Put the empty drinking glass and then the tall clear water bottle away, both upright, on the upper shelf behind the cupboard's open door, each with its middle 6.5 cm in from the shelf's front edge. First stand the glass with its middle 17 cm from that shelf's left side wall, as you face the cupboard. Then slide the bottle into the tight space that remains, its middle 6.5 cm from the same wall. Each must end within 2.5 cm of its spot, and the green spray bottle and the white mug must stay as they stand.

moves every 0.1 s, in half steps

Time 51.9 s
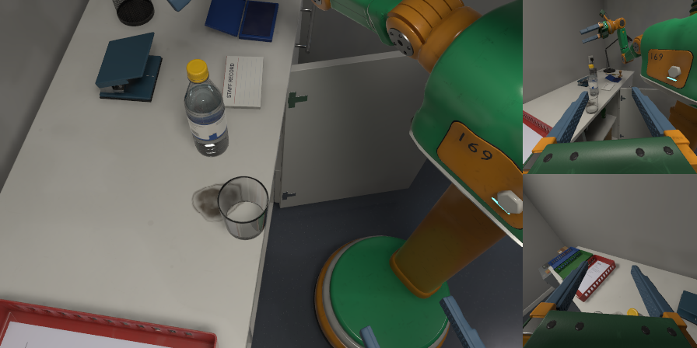C562 R469593357427529438451541577080e526624402 L535623274469507595595495532080e601630236

R504500500 L503500501
R517516495506494498500
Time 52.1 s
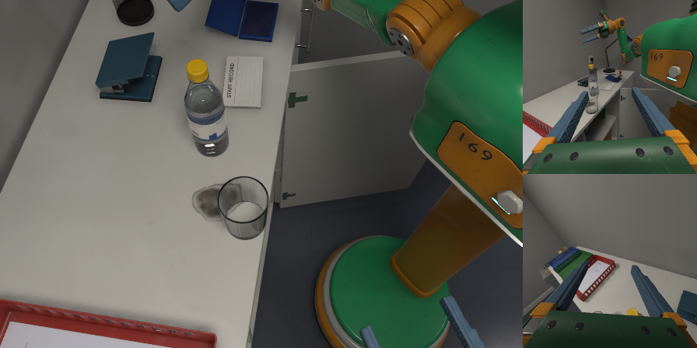C562 R470594357427529438451541577080e526624402 L535623275469507595595495532080e601630236

R539540485514486496500
R554560479520480496500
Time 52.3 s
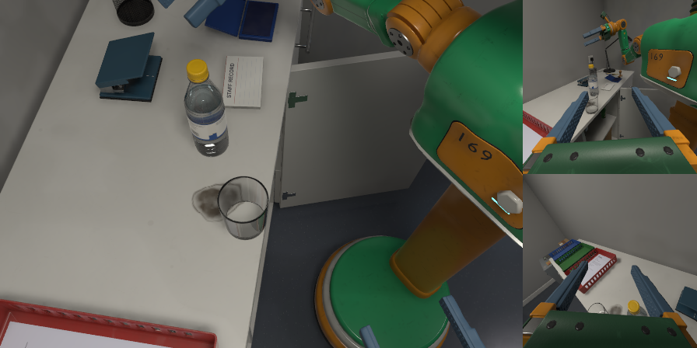C562 R474599355431534436447537576080e527626401 L535623275469507595595495532080e601630236

R556568478523476497500
R550570479523474497500
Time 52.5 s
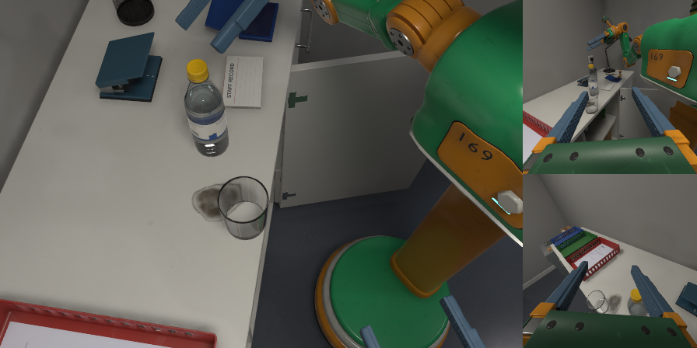C562 R479605353436539433442533575080e530630400 L535623275469507595595495532080e601630236

R541568480523472497500
R537568480523470497500 L502500499
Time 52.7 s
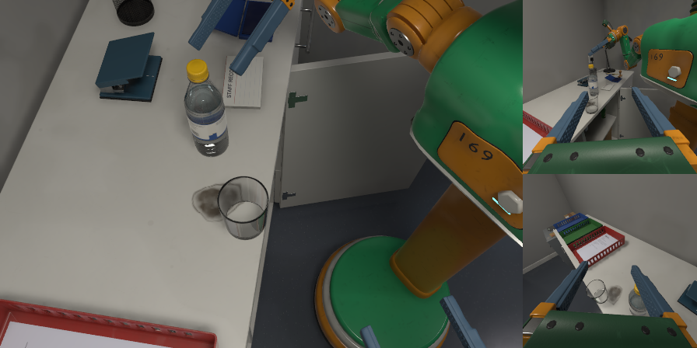C562 R484614350445546430433526570080e532633399 L535623275469507595595495532080e601630236

R533568479523470499500e531512502
R524568481523472499500e534506507
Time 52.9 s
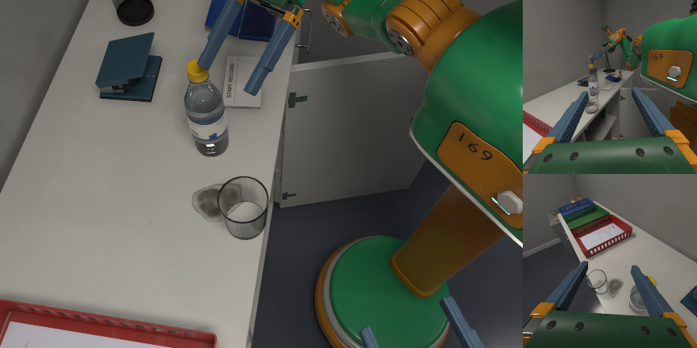C562 R487622347453552429426520564080e535636399 L535623274469507595595495532080e601630236

R521568482522472499500
R516566482520472502500
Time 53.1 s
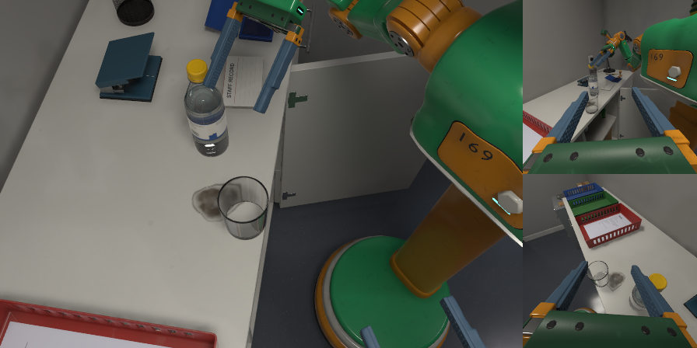C562 R489630345460557428419515557080e538637399 L535623274469507595595495532080e601630236

R514568481522472501500
R511568480523474503500
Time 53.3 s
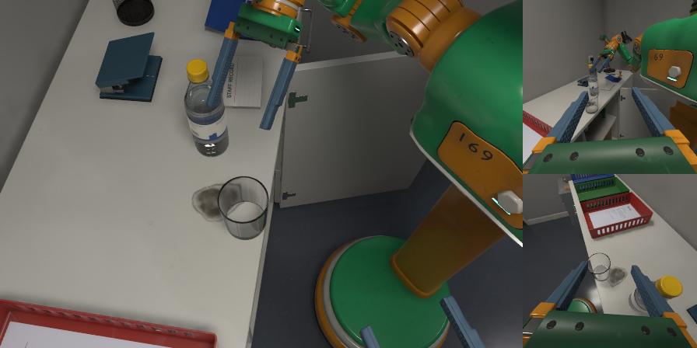C562 R490635343466561429415511551080e539638398 L535623274469507595595495532080e601630236

R511572480523474503500
R513568479521476504500
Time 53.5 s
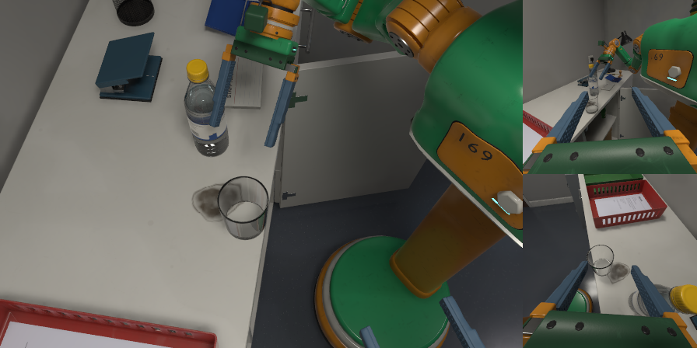C562 R491645340473568432409505540080e540639397 L535623274469507595595495532080e601630236

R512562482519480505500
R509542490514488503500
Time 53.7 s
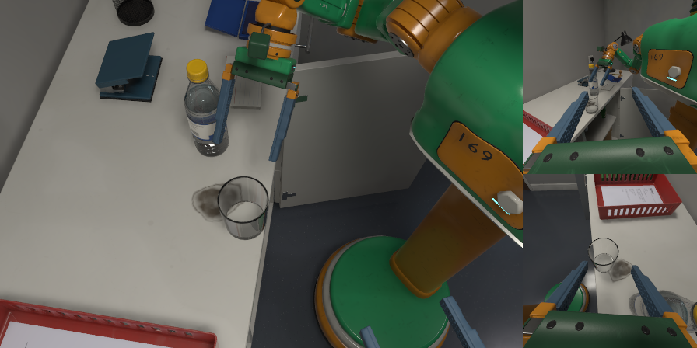C562 R492652338477572435406500534080e541639397 L535623274469507595595495532080e601630236

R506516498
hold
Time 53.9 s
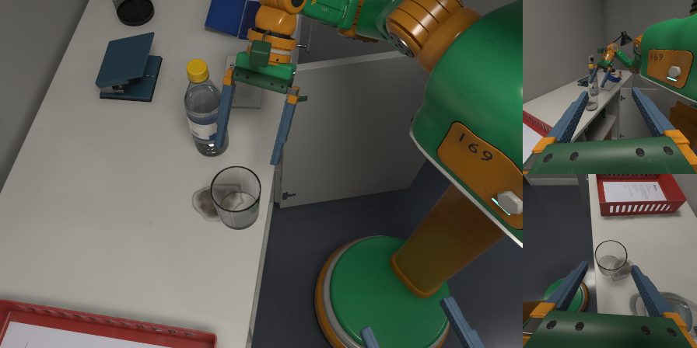C562 R493653338477573435406500533080e541639397 L535623274469507595595495532080e601630236

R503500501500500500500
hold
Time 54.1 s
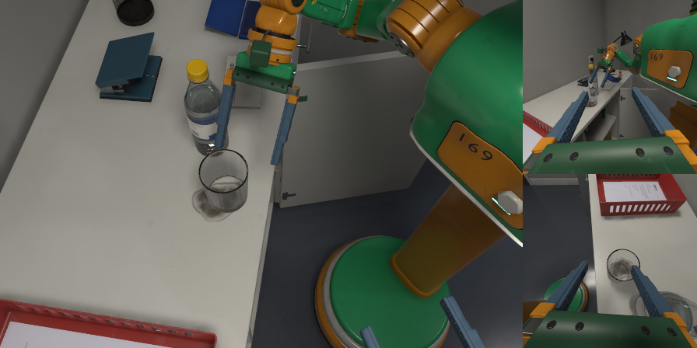C562 R493653338477573435406500533080e541640397 L535623274469507595595495532080e601630236

hold
R501502502498502501500
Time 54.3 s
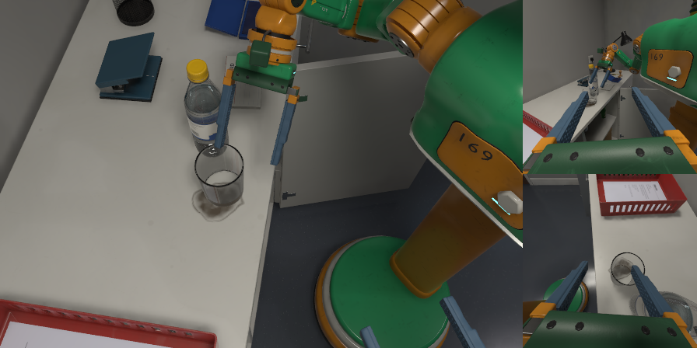C562 R493653338477573435406500533080e541639397 L535623274469507595595495532080e601630236

R501508506494506502500
R500514511494514502500
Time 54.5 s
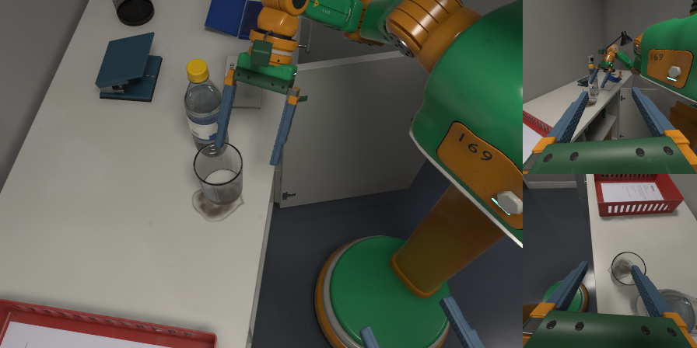C562 R492654339474571434407500537080e543641396 L535623274469507595595495532080e601630236

R500520515496522502500
R498526516496526502500
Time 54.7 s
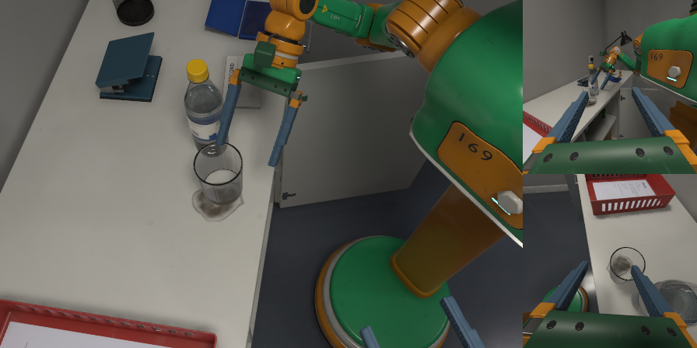C562 R492656341468570436411500545080e548643395 L535623274469507595595495532080e601630236

R494530516496528502500
R490538507498524501500
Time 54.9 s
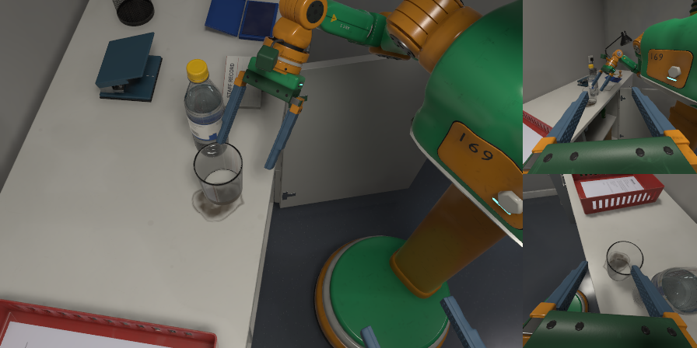C562 R491659342462569438415500552080e554645392 L535623274469507595595495532080e601630236

R485548491500520500500
R481564480502514495500
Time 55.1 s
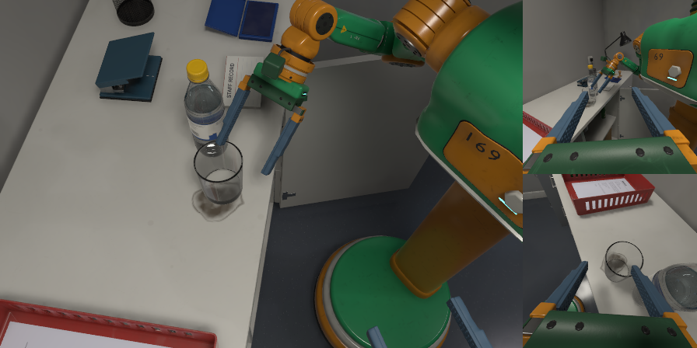C562 R491660341454567442419496559080e558646389 L537622274469506595595496532080e601630236

R490504502499500498500
hold
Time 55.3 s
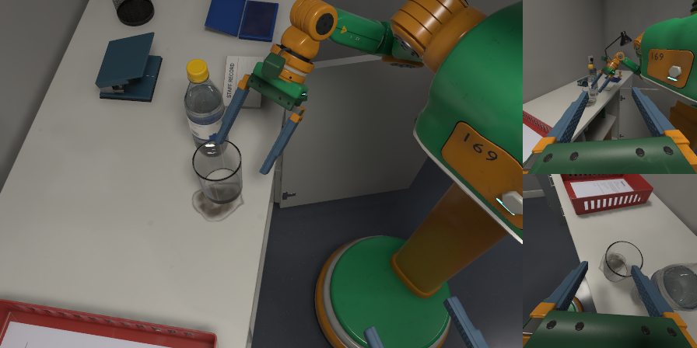C562 R489660341453566441419495559080e558647389 L535623274469507595595495532080e601630236

hold
hold
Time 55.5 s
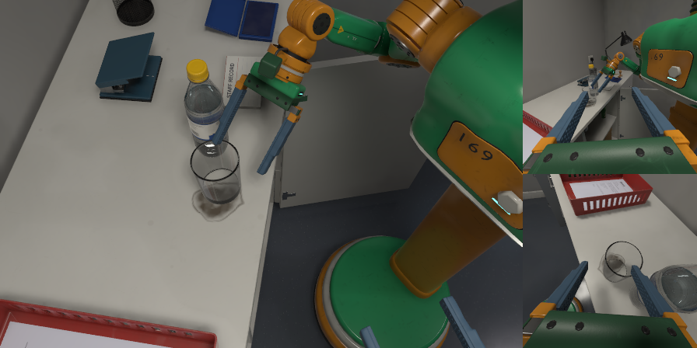C562 R489660341454566441419495559080e558647389 L535623274469507595595495532080e601630236

hold
hold
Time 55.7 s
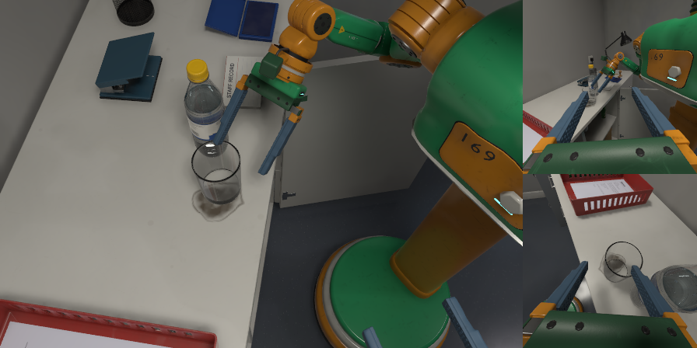C562 R489660341454566441419496559080e558647389 L536623274469507595595495532080e601630236

hold
hold
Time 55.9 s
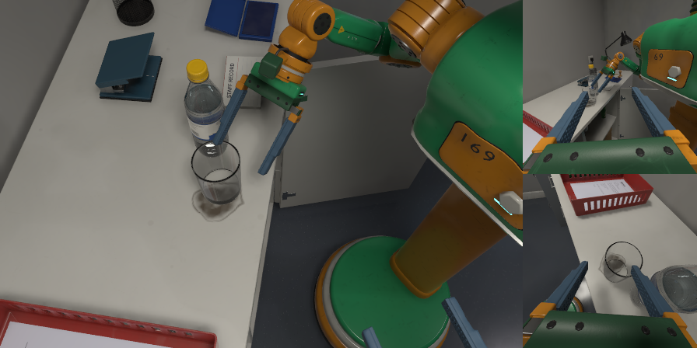C562 R489660341454566441419496559080e558647389 L535623274469507595595495532080e601630236

R500500500e498492501 L499494503e500494500
R500490500e498482501 L499484503e500482500
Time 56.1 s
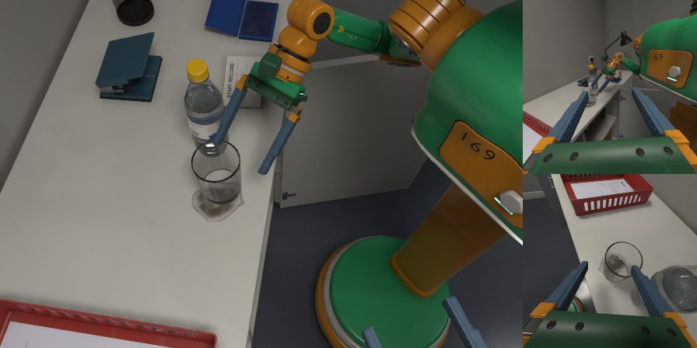C562 R489660341454567441419496559080e558646389 L535622274469507595595495532080e601629236

R501474502e498468501 L499470503e500470500
R503458501e496460502 L501458502e500460500
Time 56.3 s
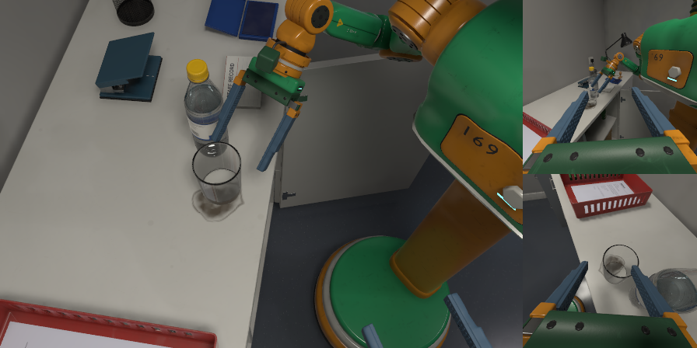C562 R489656341455567441419497559080e558643389 L535618274469507595595495532080e601626236

R503448501e492456506 L503448501e499454498
R503450501e492458506 L504450500e499456498
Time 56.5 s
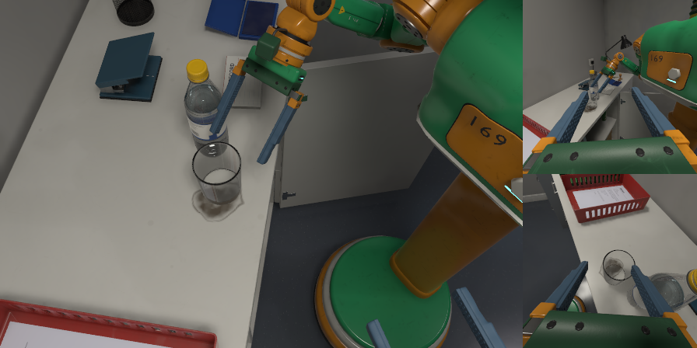C562 R489650341455567441419497558080e557638389 L535612274469507595595495532080e601621235

R503456501e496460502 L503458501e500460500
R502460499e499460498 L503460501e498460501
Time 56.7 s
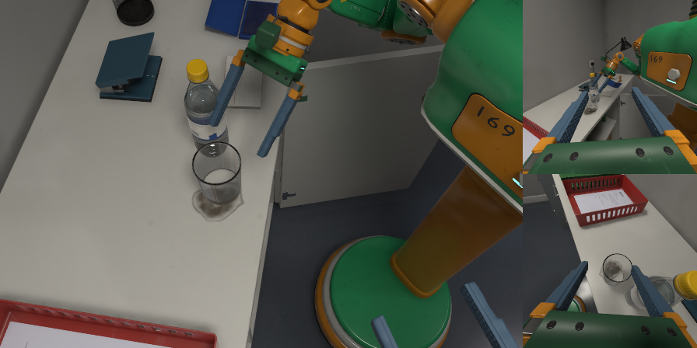C562 R489645341455567441419497558080e556634390 L535607274469507595595495532080e601616235

R500460500e502460499 L503460501e500460500
R501460502e500460500 L503462501e500460500
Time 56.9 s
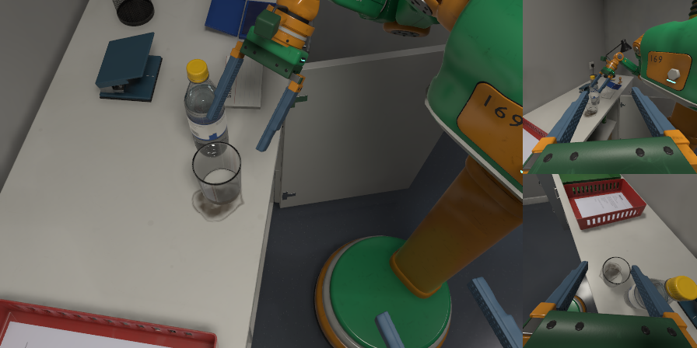C562 R489641341455567441419497558080e557629390 L535603274469507595595495532080e601612235

R503460501e502460499 L503462501e498460501
R503460501e502460499 L503460501e498460501
